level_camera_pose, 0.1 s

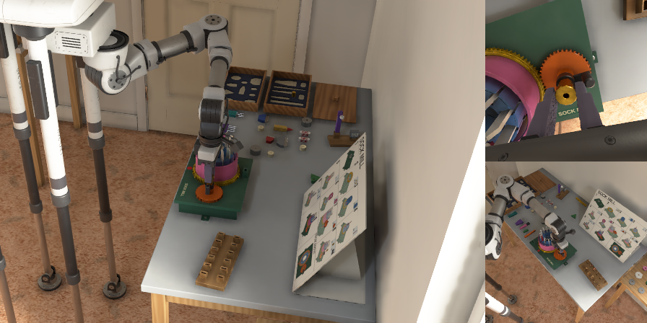R -36 1148 1480, 0 100 0, -21 0 -98, 24. Base. Camera 1272, 3 59 80, 100 -5 0
R491787620500600500479500402024 B500500500

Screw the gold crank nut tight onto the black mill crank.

R491787620500600500437500422000
